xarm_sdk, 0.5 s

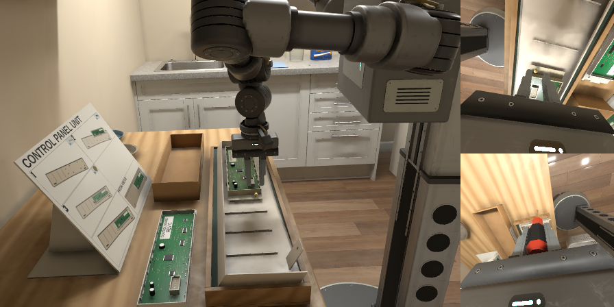R 419 -310 280, -1 0 -100, -99 -11 1, 28. L 385 150 100, -1 0 -100, 99 11 -1, 22. Base. Camera 374 969 516, 8 -92 -38, -100 -7 -3
right.set_servo_cartesian([419.1, -310.3, 279.9, 179.2, 0.2, -83.8])
right.set_gripper_position(218)
left.set_servo_cartesian([385.0, 149.6, 99.8, -179.3, -0.3, 96.0])
left.set_gripper_position(168)
base.move(0.0, 0.0, 0.0)

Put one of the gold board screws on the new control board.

right.set_servo_cartesian([419.4, -310.2, 280.1, 179.2, 0.2, -83.8])
right.set_gripper_position(0)
left.set_servo_cartesian([383.2, 149.2, 65.5, -179.4, -0.3, 96.1])
